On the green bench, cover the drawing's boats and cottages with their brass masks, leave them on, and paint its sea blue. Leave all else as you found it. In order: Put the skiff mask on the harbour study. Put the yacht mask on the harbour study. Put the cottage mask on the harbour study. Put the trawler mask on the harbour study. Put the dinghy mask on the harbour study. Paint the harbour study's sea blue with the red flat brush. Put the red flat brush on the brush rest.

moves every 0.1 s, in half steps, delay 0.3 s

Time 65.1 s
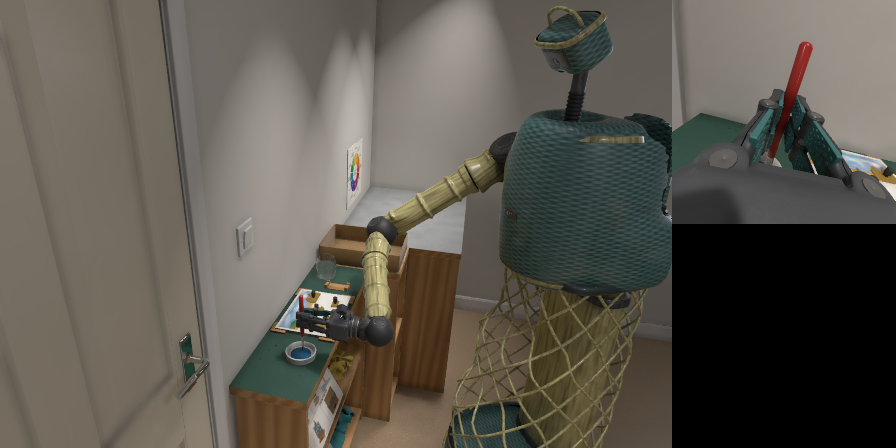C522 R478697551404499527527499596013e545671653

R507504523
R511504538
R511504536
R502504508
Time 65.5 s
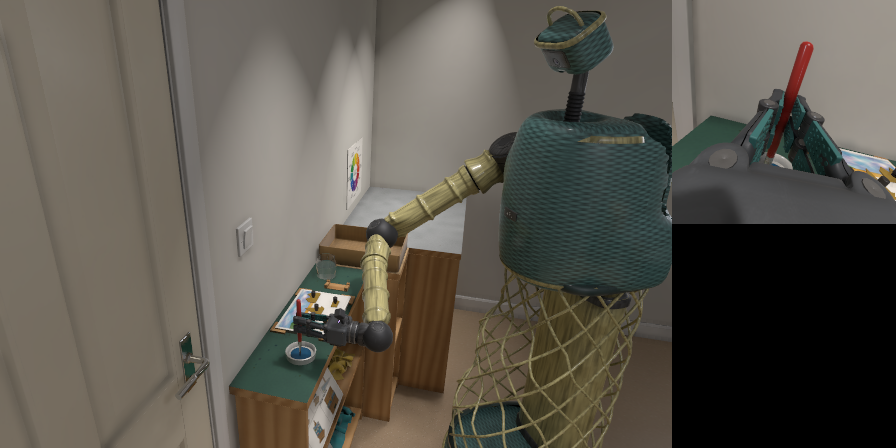C522 R477697547404499527527501596013e544671648

R492504479
R489504464
R490504465
R500504492e505506494
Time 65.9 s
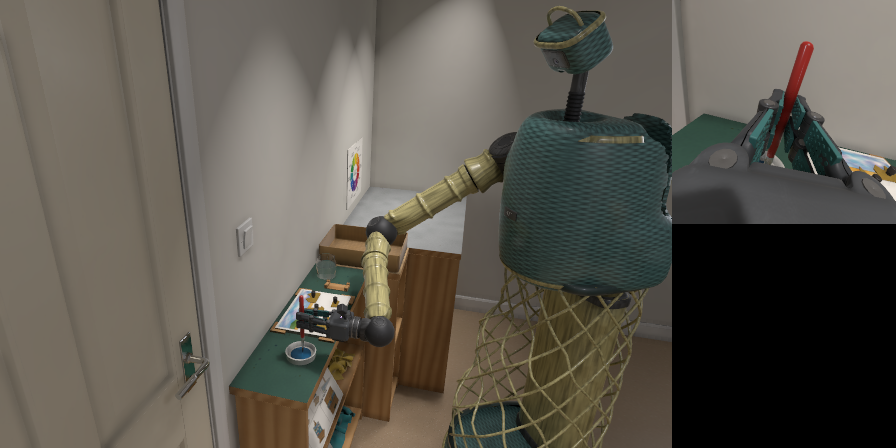C522 R478697550404500527527500596013e544671651

R507504523e507508525
R511502538
R511500538
R507492523
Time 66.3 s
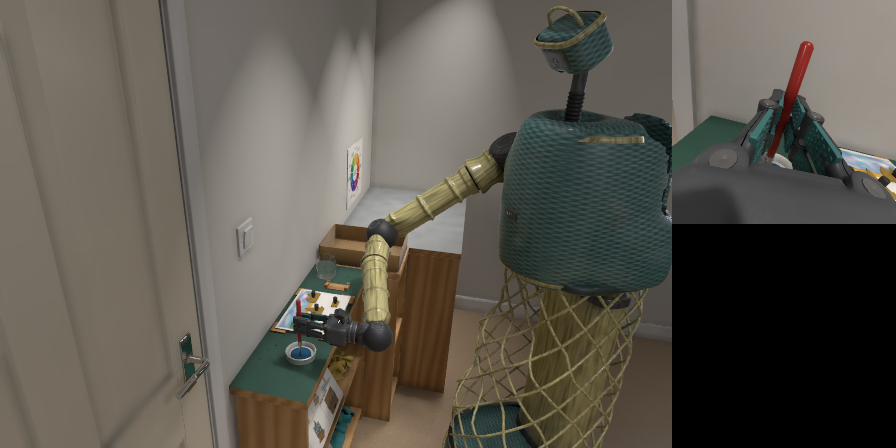C522 R477697547404500527527501596013e544671648

R502484508
R500484500
hold
hold
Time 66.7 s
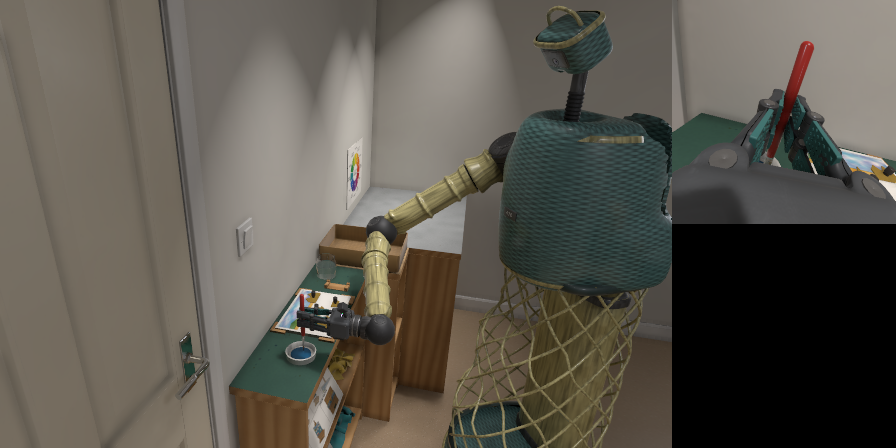C522 R479696553404500526526500596013e545671655

hold
hold
hold
R501488504498500501500
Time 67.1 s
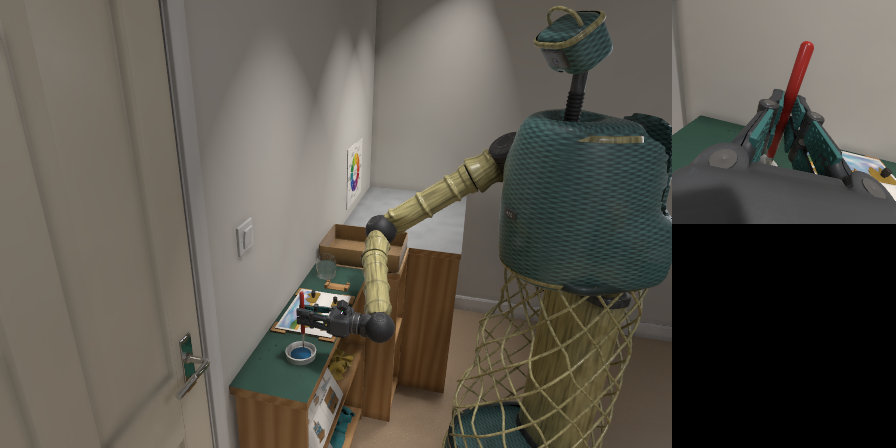C522 R479695553404500527527500596013e544670655

R501474512496500501500
R503462524496500501500
R507460538
R512470561
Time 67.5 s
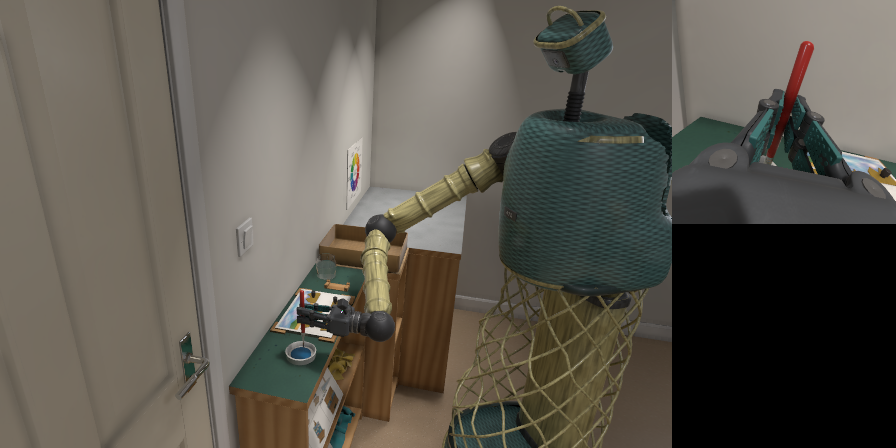C522 R479693553404500527527501596013e544670656

R514486583
R519494599e520490594
R521496604e526490601
R521498606
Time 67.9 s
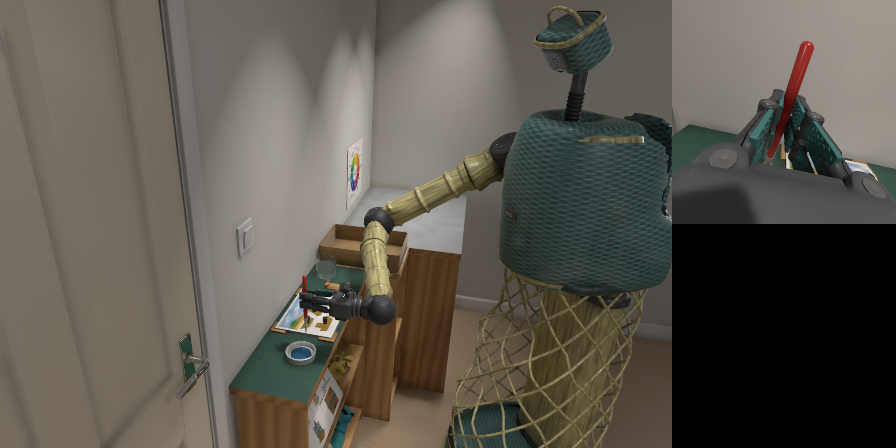C522 R481686567403500526526503596013e544665671

R519498607
R519498607
R519498605
R521498604e542474594
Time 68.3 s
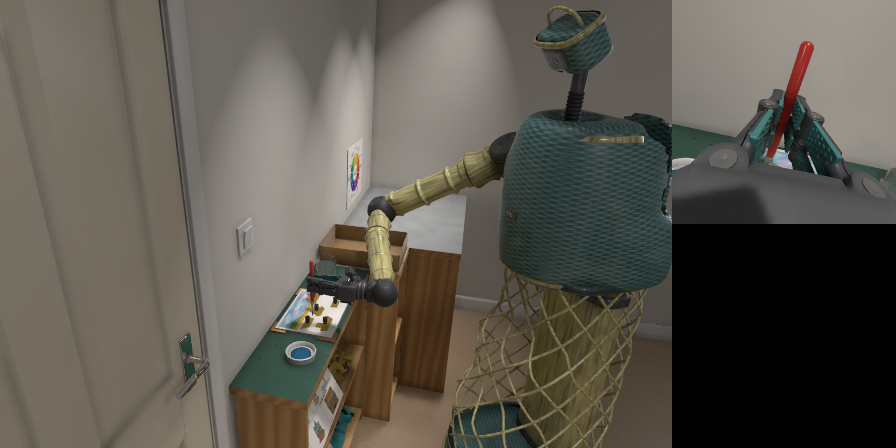C522 R485686587403500526526503597013e548663688

R521498604e546472593
R521496604e548464590
R519498601e548460584
R516504583e541468567
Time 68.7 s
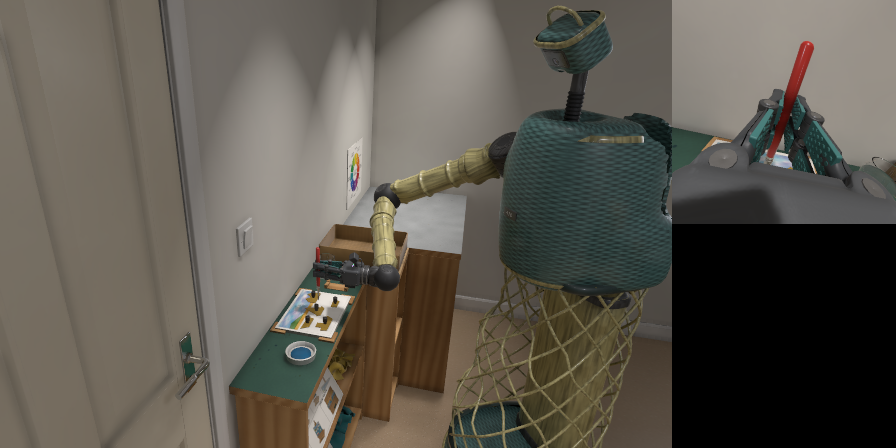C522 R490685613404500526526503596013e558655715

R512512561e533480547
R506532536
R503548516
R502548506
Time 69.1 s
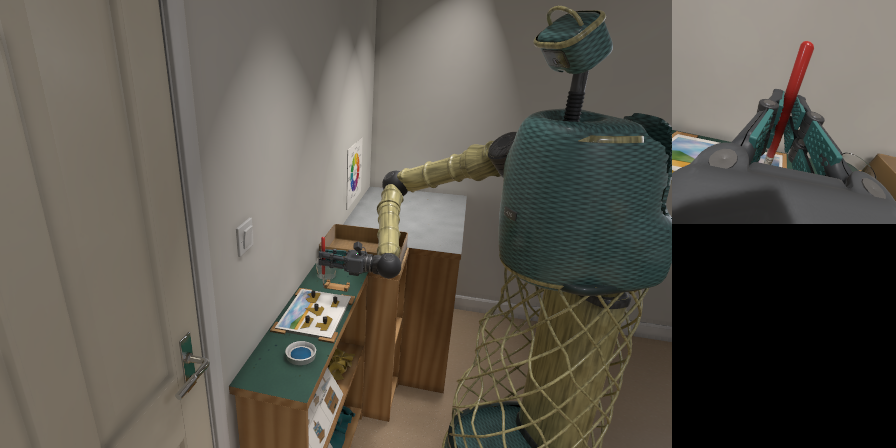C522 R493686631404500526526503596013e566649728

R500536500
R503524497
R507516494
R504508486502500499500
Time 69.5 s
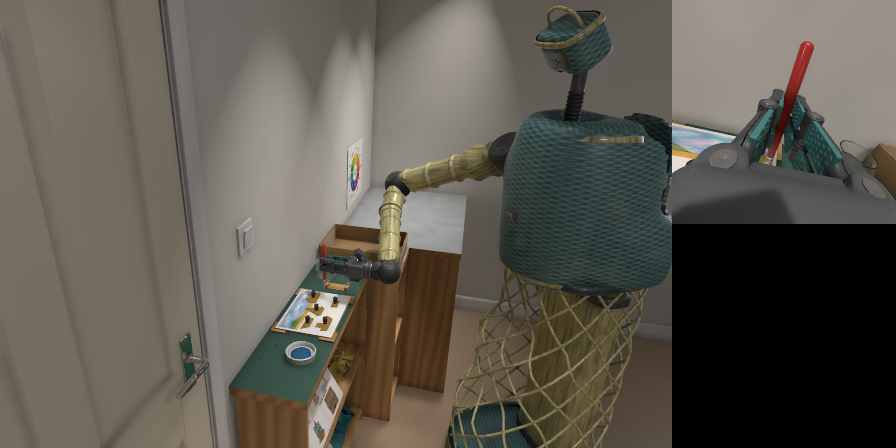C522 R493696634404500527527502596013e568651729

R499504475504500499500
R494504466
R492504461
R492504461
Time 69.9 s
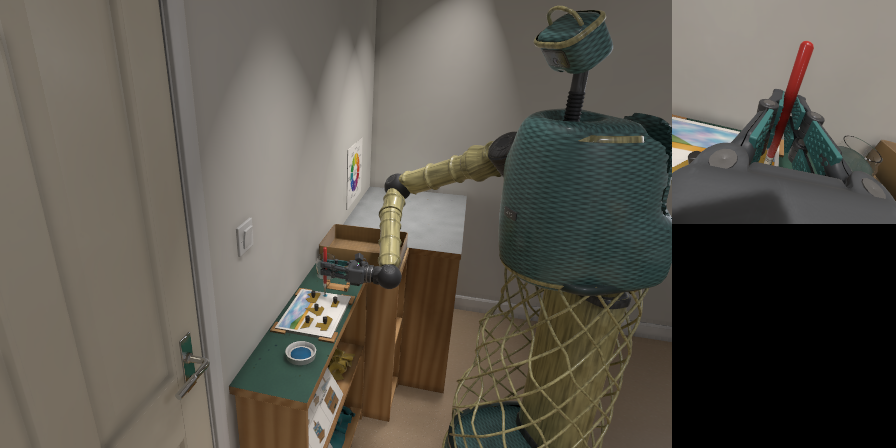C522 R494698633404499527527501596013e568652728

R492504461e487522470
R492504459501500498500e487520470
R492504461505500496500
R494502473
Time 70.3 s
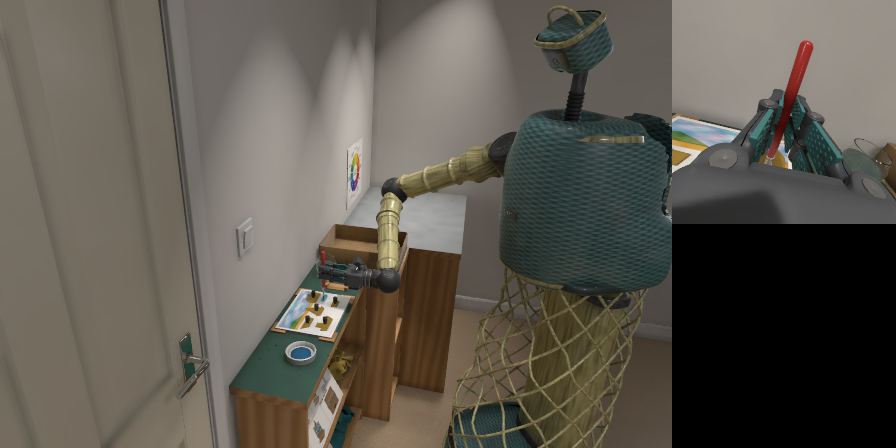C522 R492698625404499527527500596013e564655722

R498498486
R504494493
R507492496
R508500498
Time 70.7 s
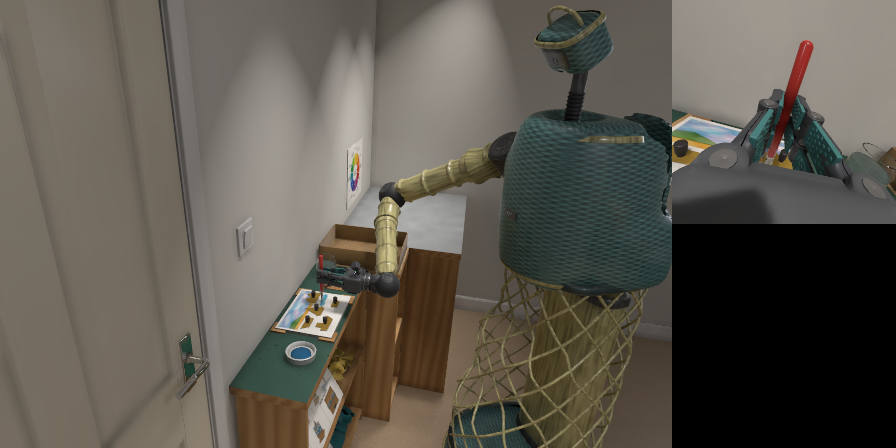C522 R491698618404500527527497596013e561658716

R508508500
R509508510498500501500
R511504522496500501500
R513504531
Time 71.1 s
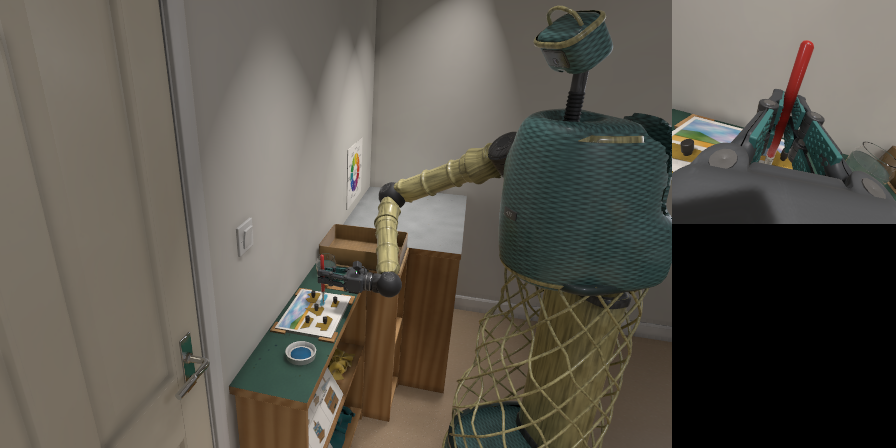C522 R492697618404500527527497596013e561658716

R515504535
R513504538
R513502538
R513502538499500498500
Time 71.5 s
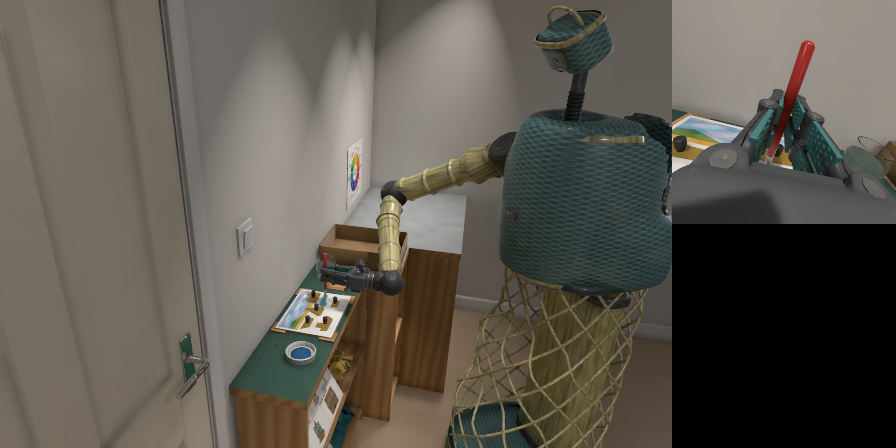C522 R495698623404500527527500596013e564656721

R512502534496500501500
R507500525496500501500
R503496512
R499484498e503500503
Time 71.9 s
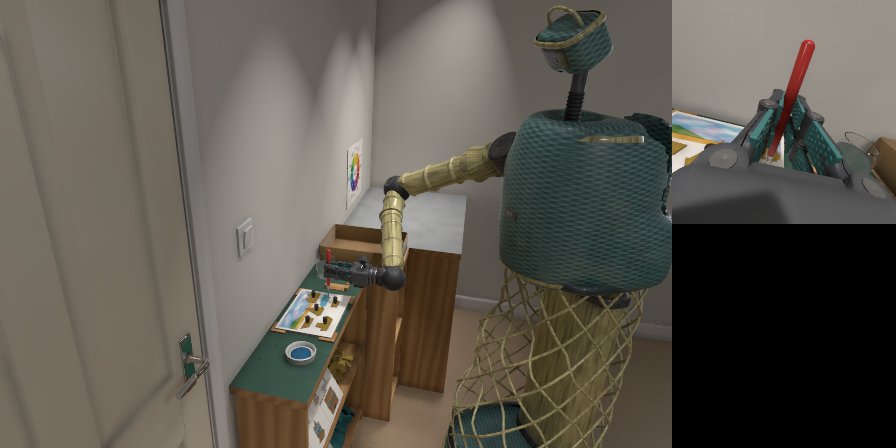C522 R498698630404500526526502596012e567654726

R497472488
R491460476
R482454461
R475470443
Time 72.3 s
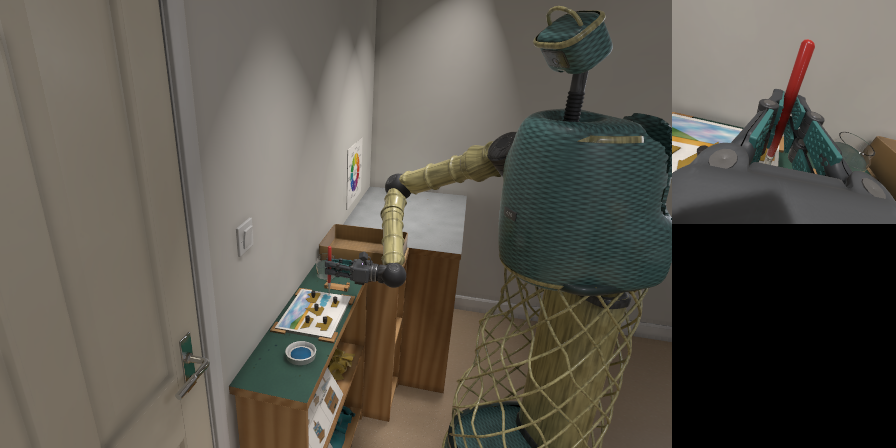C522 R498695632404500526526503596012e569652729

R471490429
R465500418
R464500413e460532422
R468500420500500500500e468530428
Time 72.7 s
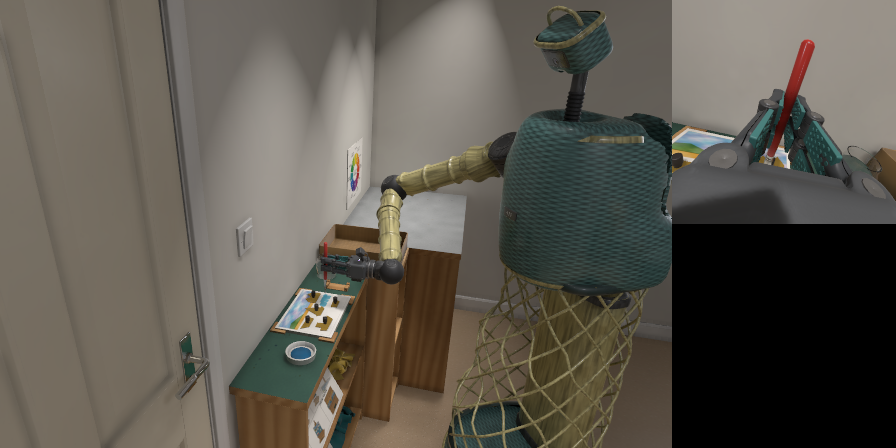C522 R494689622404500526526503596012e564652724

R474504433
R483524457
R491544478
R498534492
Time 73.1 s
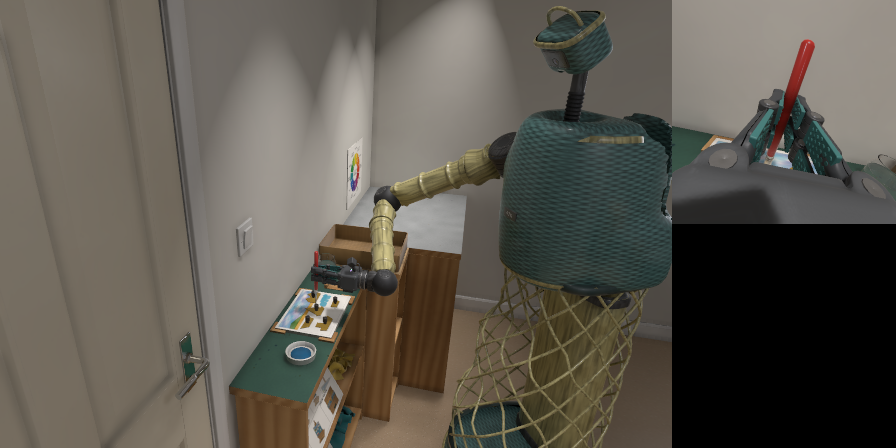C522 R486689605404499527527503596012e556659707

hold
hold
hold
hold
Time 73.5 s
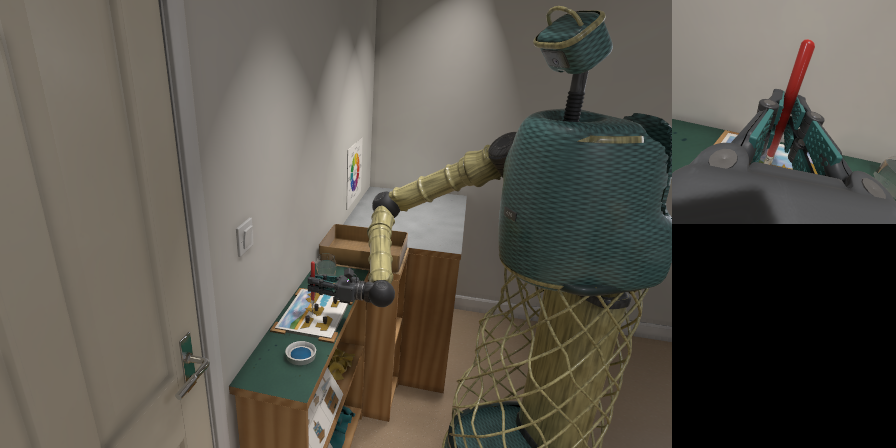C522 R484695600404499527527503596012e554663700

hold
R501502502
hold
hold
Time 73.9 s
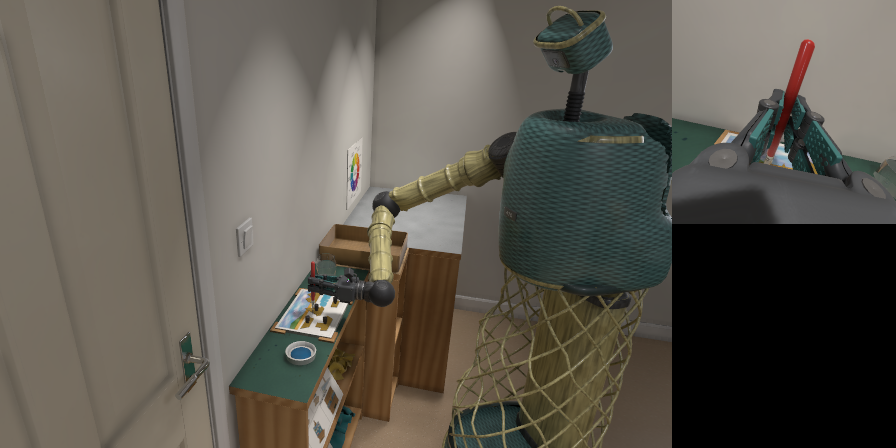C522 R484695600404500527527503596012e554662700

hold
R501506502
R502510501
R506514500
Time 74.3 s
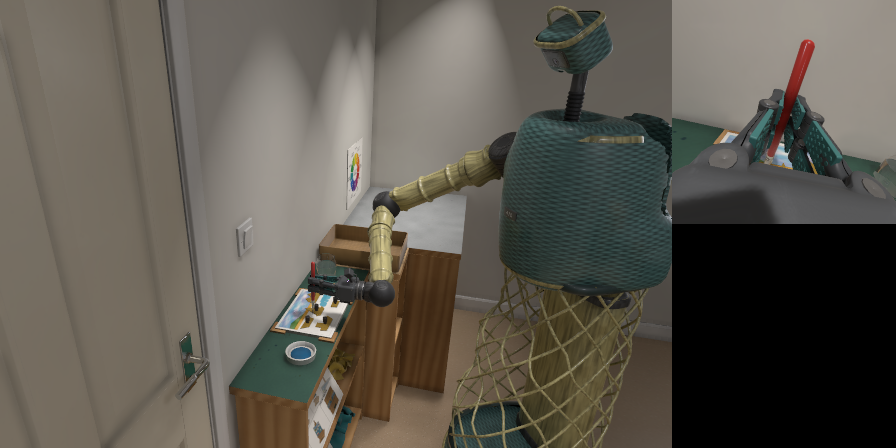C522 R485696601404500527527503596012e554662701

R507512496
R503508489506500498500
R499506482509500495500
R497504482507500496500
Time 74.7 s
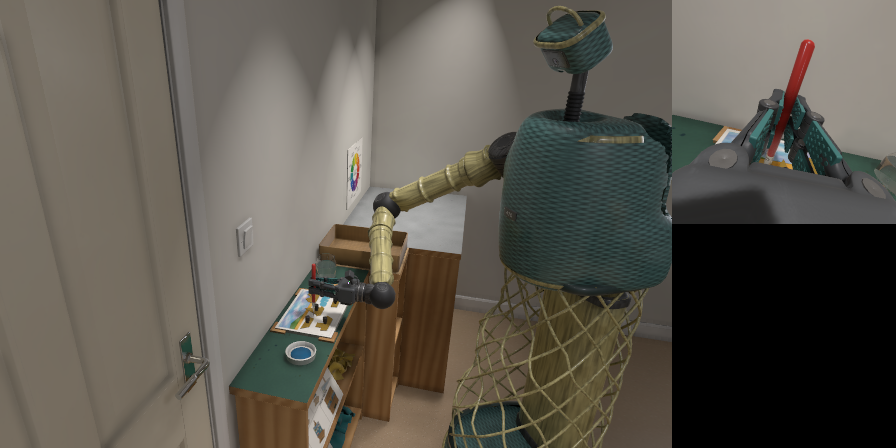C522 R485698601404499527527503596012e554663700

R499500490
R507496496492498500500
R515494500488498501500
R515500500492500502500
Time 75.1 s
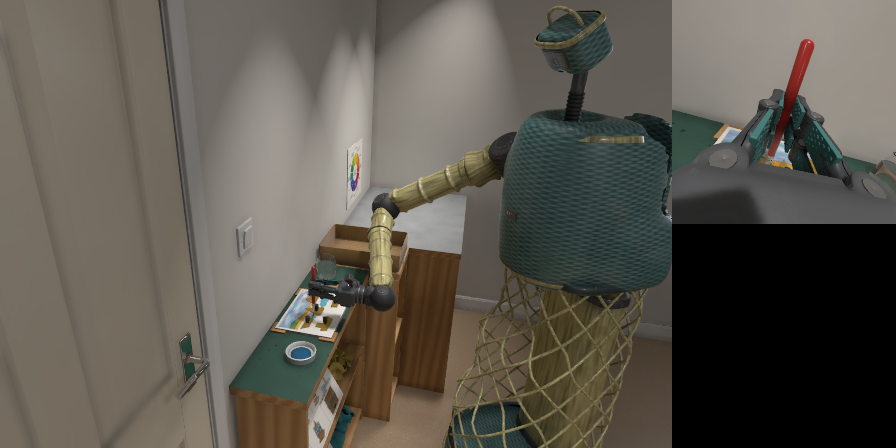C522 R485698598404499527527496596012e553663698

R509508495
R502508485502500499500
R495506475
R492506467499500498500
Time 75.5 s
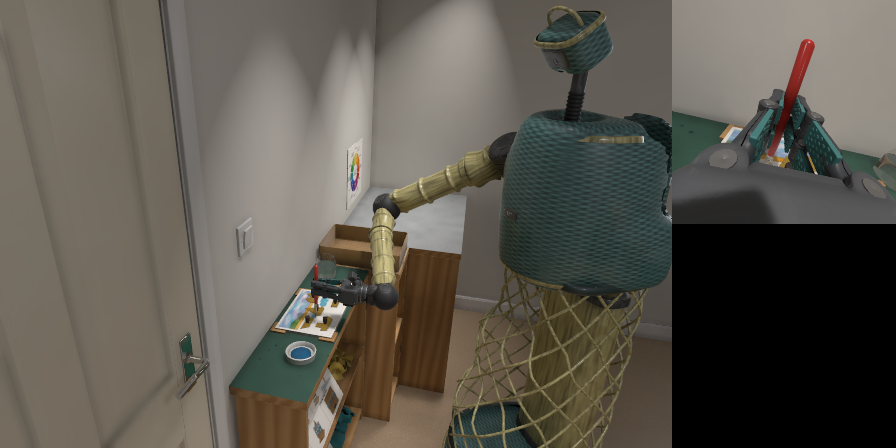C522 R488698598404499527527502596012e554664698

R489506464
R491506461e495516468
R491506461
R491506461
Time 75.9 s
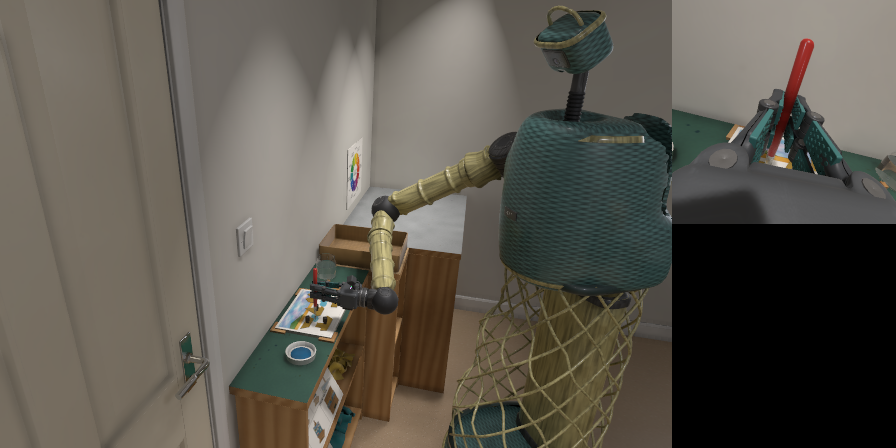C522 R486698593404499527527500596012e552665694

R489506462
R491506461502498499500
R491504463506500498500
R494502473
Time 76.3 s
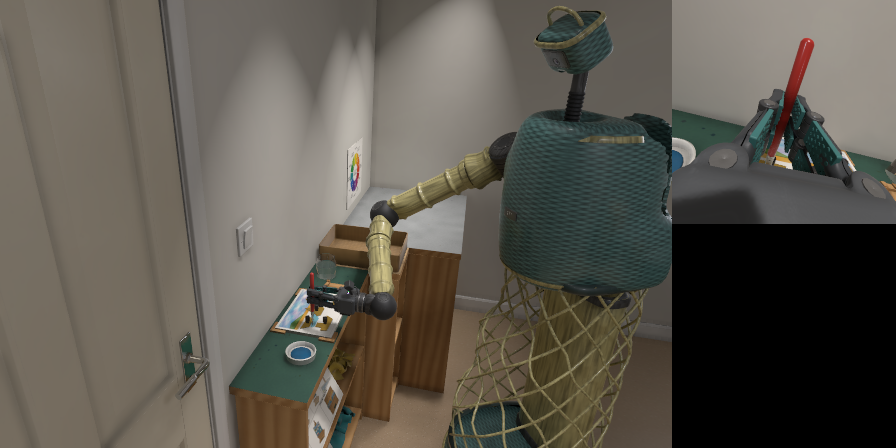C522 R484698585404499527527500596012e550667687

R496500487
R501496496
R504494499
R506500498
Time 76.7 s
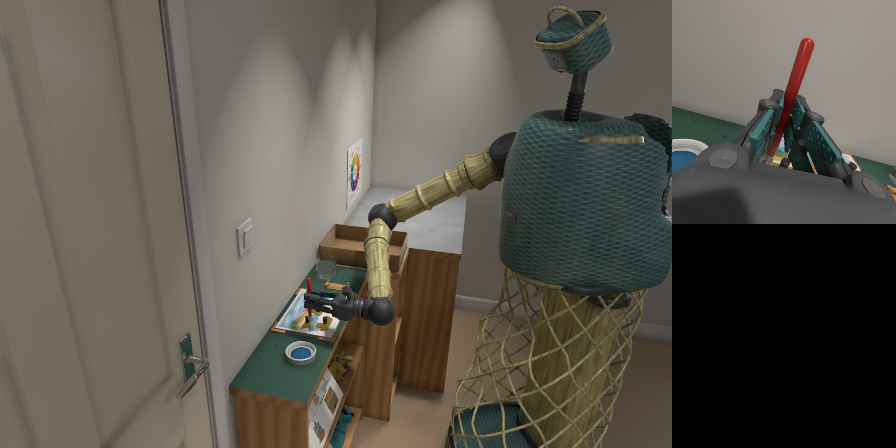C522 R483698579404499527527497596012e548668680

R506508498
R507508508498500501500
R508504519
R509506529499500498500
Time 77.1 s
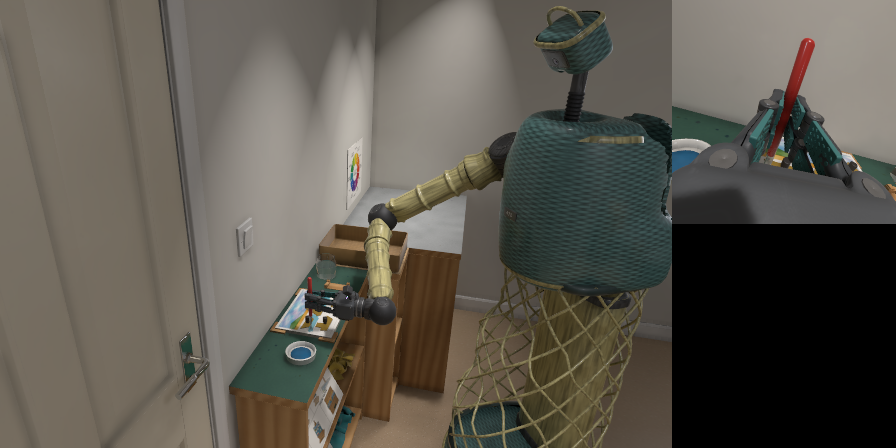C522 R483698579404500527527498596012e548668680

R510506533
R510506533
R510506533
R510504533
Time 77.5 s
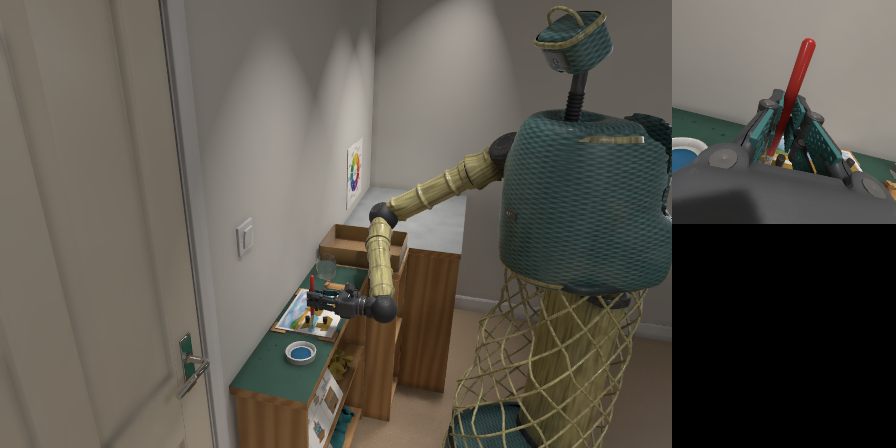C522 R485698583404499527527500596012e549668683

R510504533e513498531
R508504533
R510504533
R510504535498500499500
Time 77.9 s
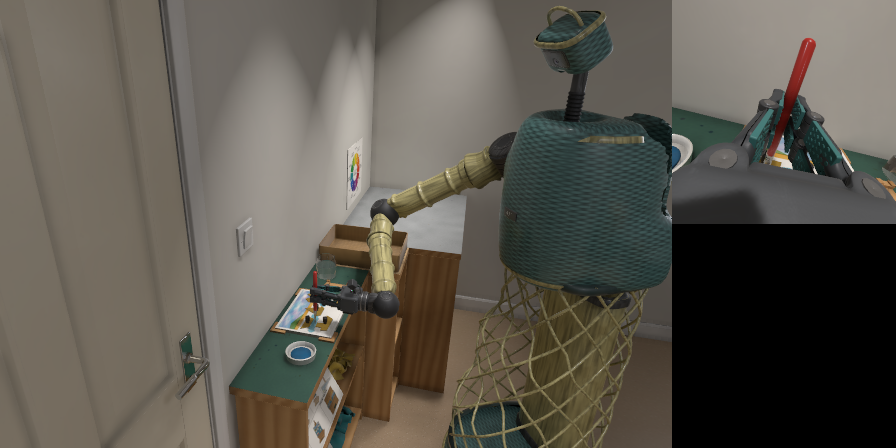C522 R487698590404499526526500596012e552666691

R508504535494500502500
R507504523
R503504512
hold
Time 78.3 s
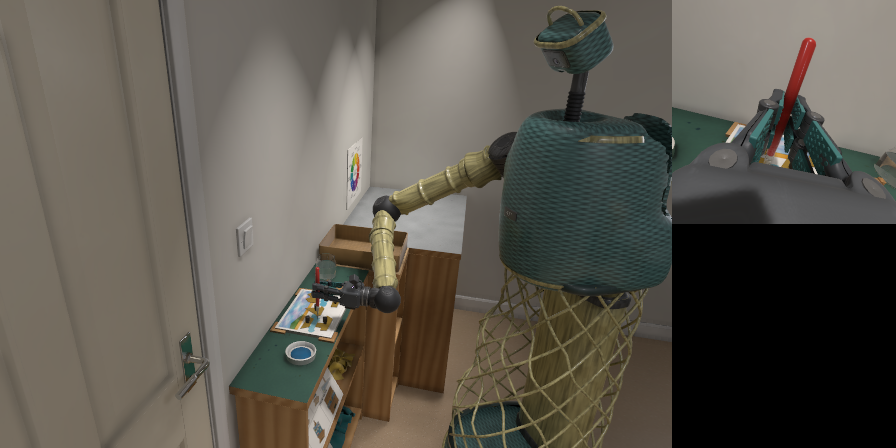C522 R489698596403500526526503596012e554665696

hold
R500490500505502496500
R499476496508502498500
R499452496504500499500
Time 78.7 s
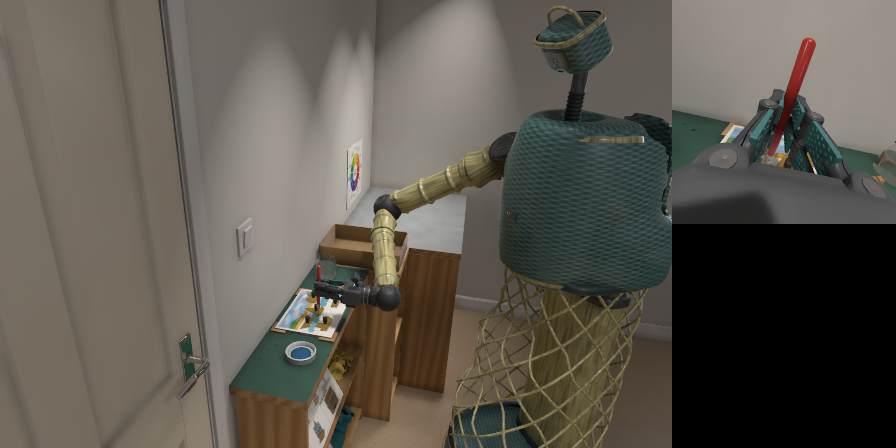C522 R489698598404499526526503596012e555665699

R500438500
R502444514
R503460530e508480535
R504476555e520480554
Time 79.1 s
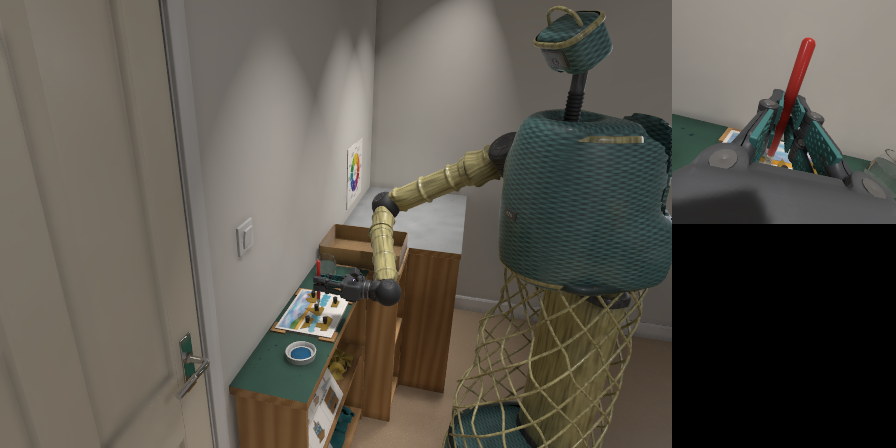C522 R489689598404500527527500596012e553661700

R505484580e530470573
R507486594e537462583
R507486600e542456586
R507486600e548456584
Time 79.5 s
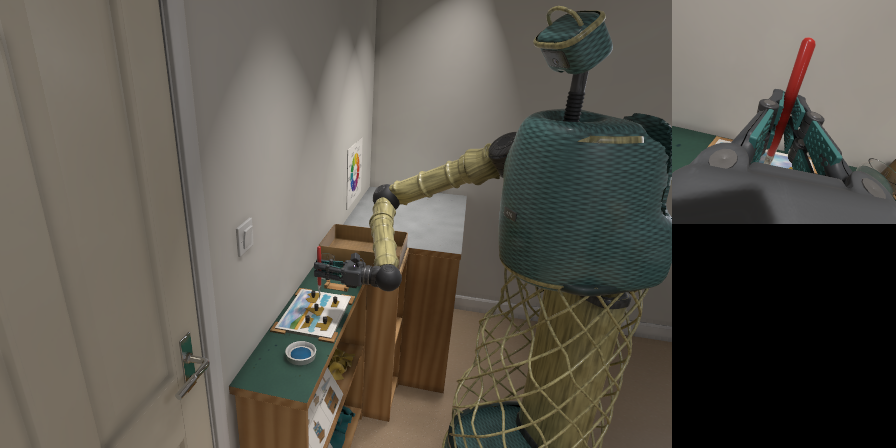C522 R490683607404500527527500596012e554657707

R507486600
R507486600
R507486600
R507486600
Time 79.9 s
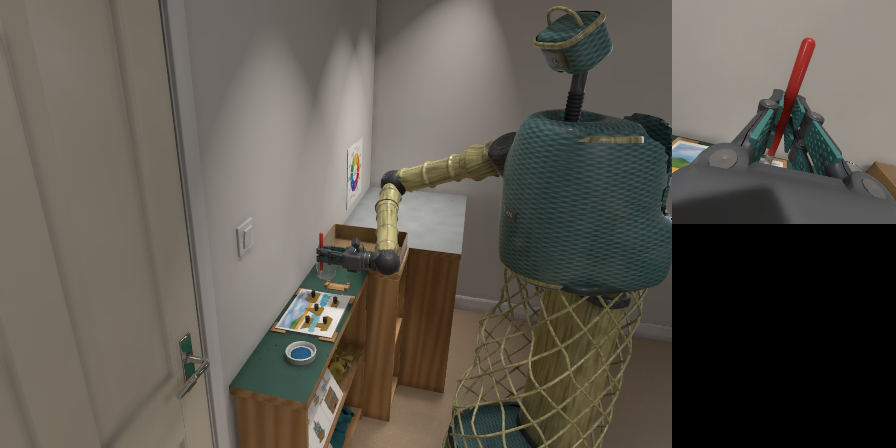C522 R491680632404500526526500596012e566645731

R507486600
R509488600e567446566
R509492600
R508498589
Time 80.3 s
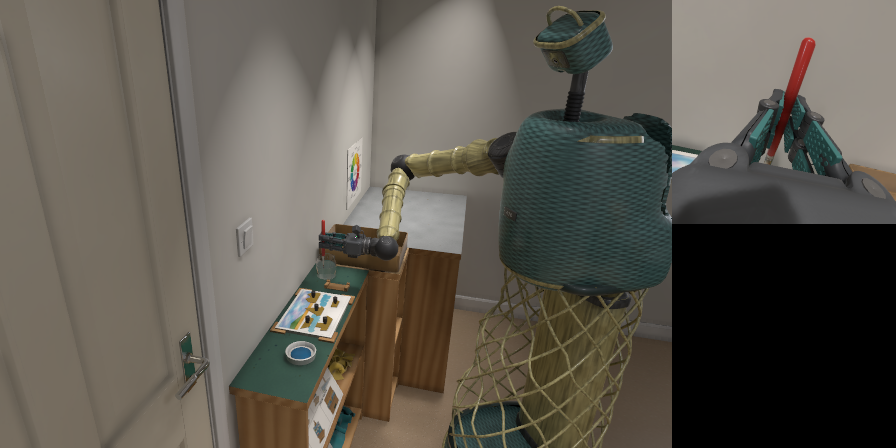C522 R492678652404500526526500596012e575635743

R506506575
R503522553
R503538530
R501556512
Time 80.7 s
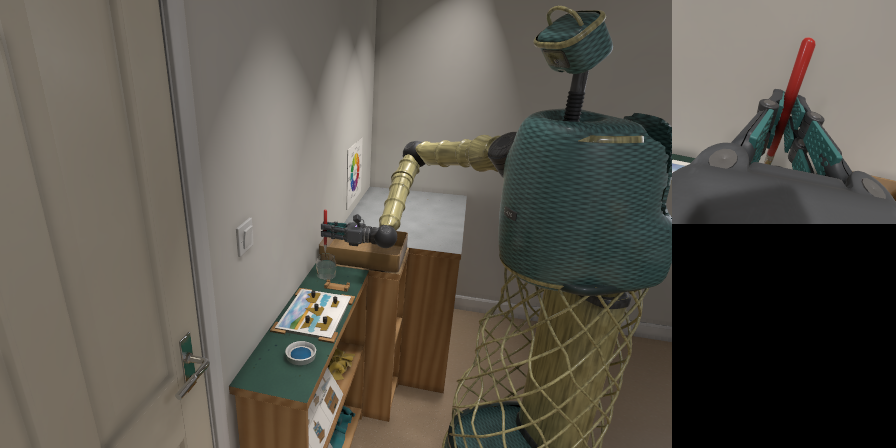C522 R493676672404500526526500596012e589624756

R501566502
R500554500
R499532498e495522491
R501504498
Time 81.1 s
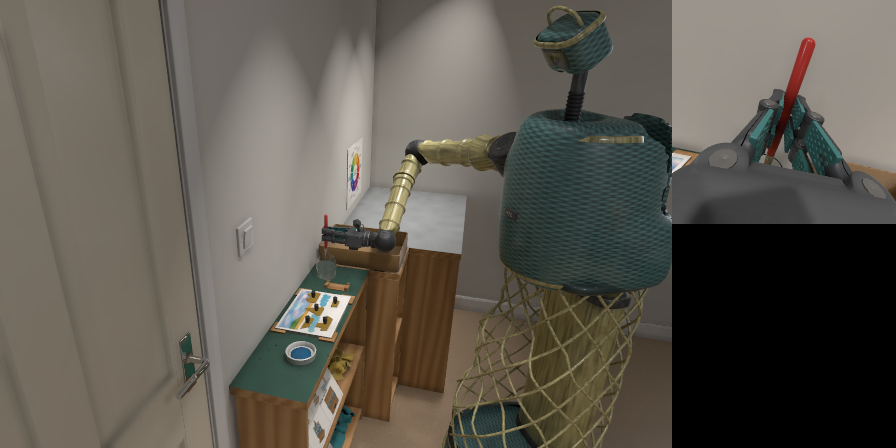C522 R494688679404499526526500596012e591624757

R503476497
R501448498
R499432498
R500436492
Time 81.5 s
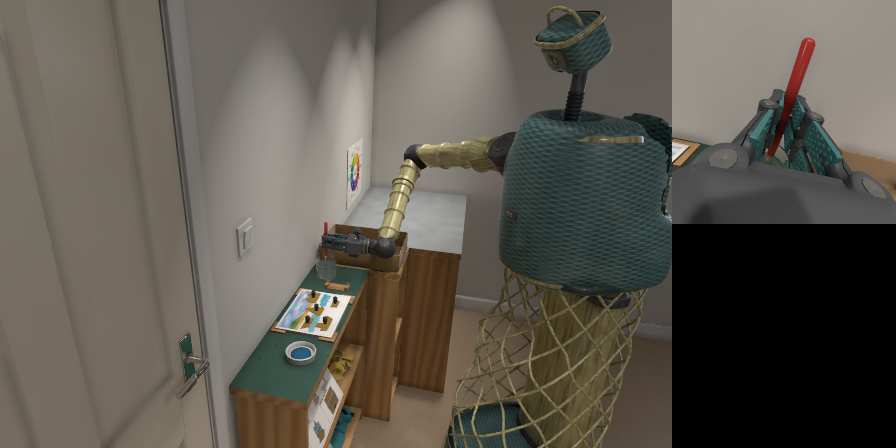C522 R494691679404500527527500596012e591627756

R499450482
R494470460
R490490438
R488502416e448552457
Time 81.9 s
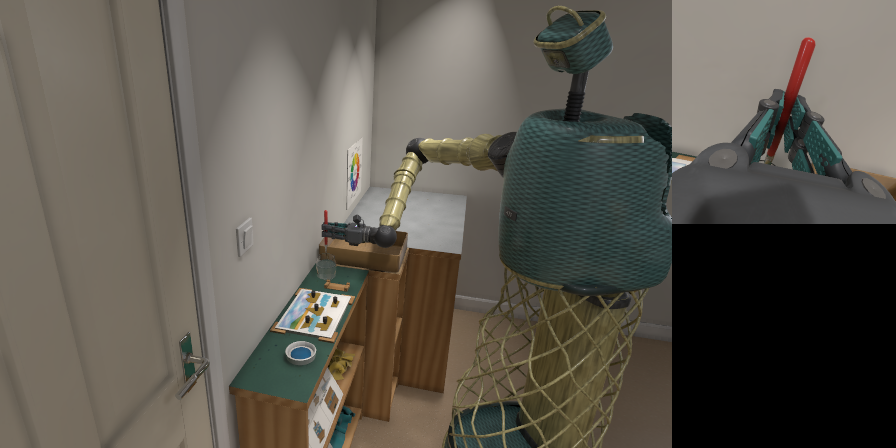C522 R494677677404500527527500596012e593620758

R488506401e440562445
R488510395e433562434
R488510395e436560433
R488512395
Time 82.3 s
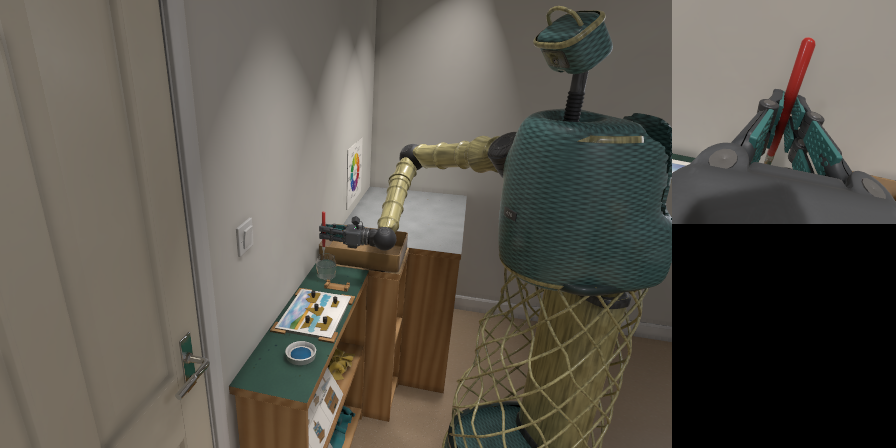C522 R491677660404500527527500596012e582630750

R488514395
R488514395
R486512396
R486510396e452548414
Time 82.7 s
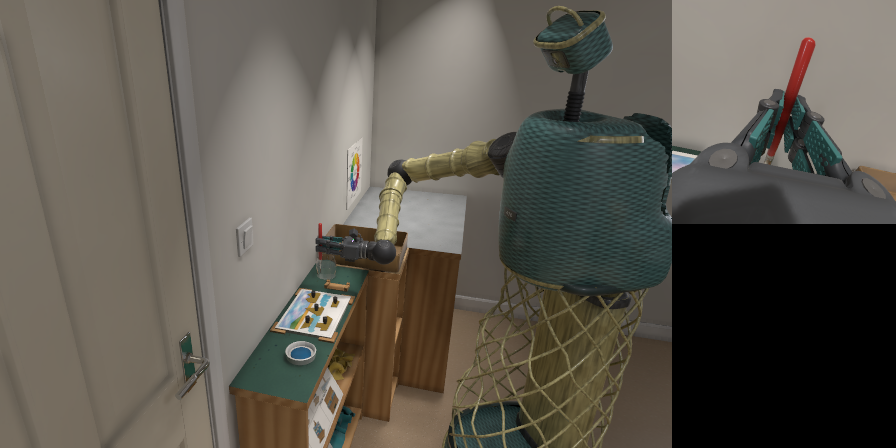C522 R489680637404500527527500596012e568643734

R488512395e455548411
R488512397e459542410
R488512395
R488512395
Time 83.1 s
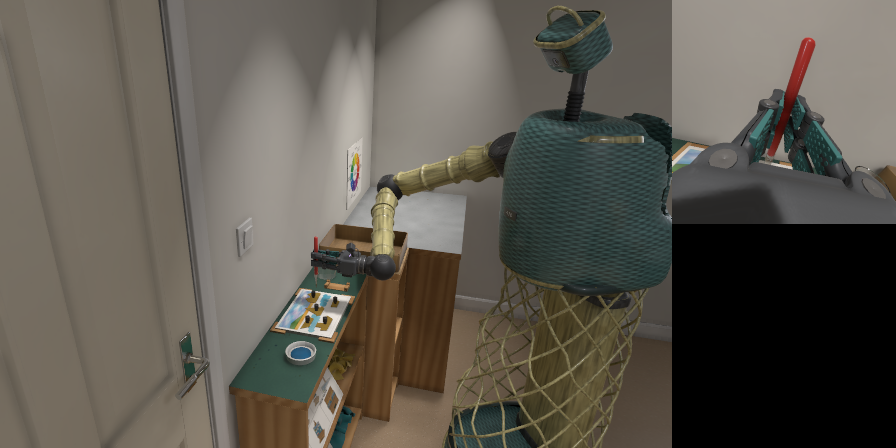C522 R486682617404500527527500596012e559650719

R488514395
R488512397
R488510397e478528404
R488510395e482528403
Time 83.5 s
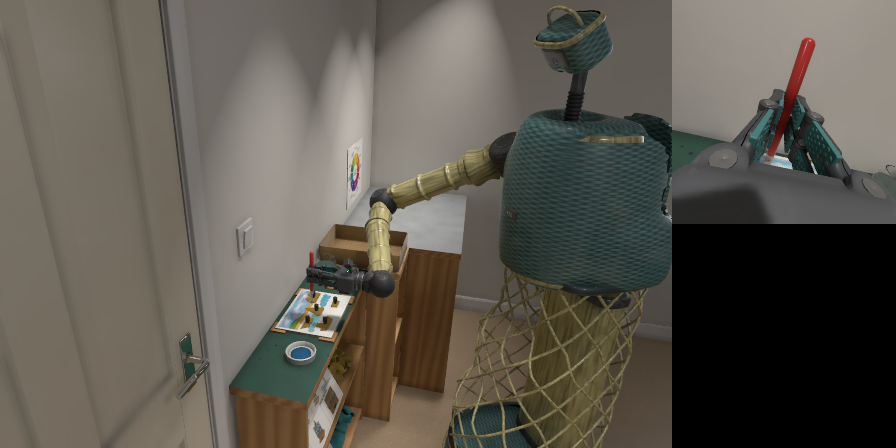C522 R483685591404499527527500596012e549660693

R488512397e484522403
R488512403e487516408
R490514415e493514419
R494526439
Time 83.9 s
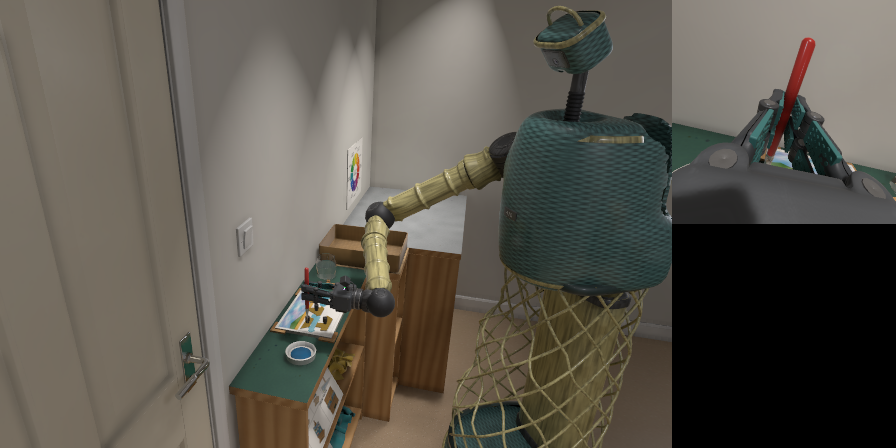C522 R481687571404499527527500596012e545665677

R497536463
R497536484
R499530496
R500516500
